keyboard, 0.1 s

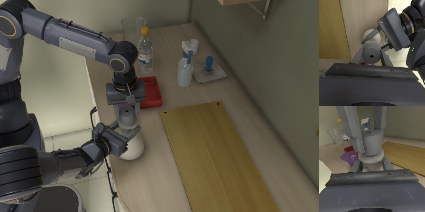R -85 798 698, 58 17 80, 81 0 -59, 54. L -89 739 690, 0 100 -1, -98 0 -18, 50. Base. Camera 918, 1 71 70, 100 -2 0

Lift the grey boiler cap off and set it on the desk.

R> x10 L> a1 q7 x10
